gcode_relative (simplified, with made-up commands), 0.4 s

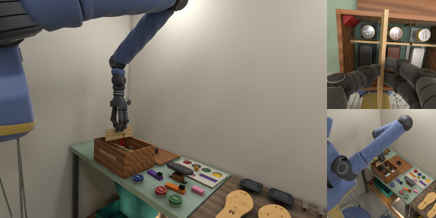R 585 -56 191, 0 -5 -100, -10 -99 5, 0, tips 0 -11 176, 15 11 177, -15 11 178. Base. Camera -37 -796 421, 81 58 -11, 58 -81 7

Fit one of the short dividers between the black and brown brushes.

G91 G1 X-0.9 Y1.4 Z-6.8 A-1.7 B-0.1 C0.1 S0.0
